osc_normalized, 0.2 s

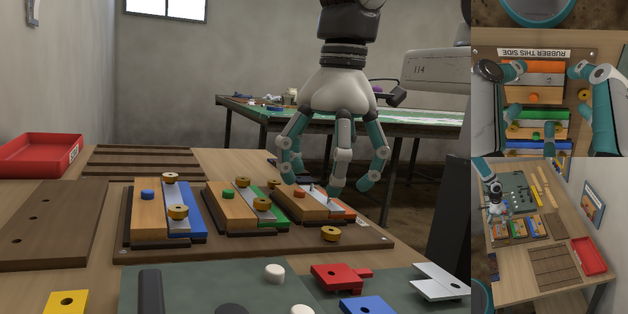R 424 106 66, 0 0 -100, 78 62 0, 96, tips 0 -61 147, 49 -16 147, 31 43 147, -32 44 147, -50 -17 147. Base. Camera 672 543 195, -24 -94 -23, -97 23 8

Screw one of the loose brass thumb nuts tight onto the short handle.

[0.008, 0.035, 0.002, -0.002, 0.001, 0.196, 0.02, 0.000, 0.036, 0.000, -0.043, 0.014, 0.000, -0.025, -0.033, 0.000, 0.024, -0.036, 0.000, 0.040, 0.015, 0.000, 0.000, 0.000, 0.000]
